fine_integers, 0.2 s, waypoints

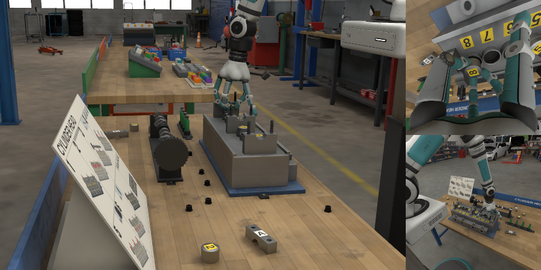R 476 -222 146, 14 -2 -99, 94 31 12, 29, tips 0 -22 145, 99 -32 141, 13 18 146, -13 18 145, -93 -30 144. Base. Camera 816 1286 466, -16 -95 -26, -99 16 1
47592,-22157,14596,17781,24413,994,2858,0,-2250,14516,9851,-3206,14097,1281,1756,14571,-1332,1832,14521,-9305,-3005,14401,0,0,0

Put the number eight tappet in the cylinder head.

48019,-22024,14196,17811,24372,1015,1417,0,-401,13434,10024,-3253,14042,272,299,13674,-340,428,13653,-9293,-3010,14408,1,1,0
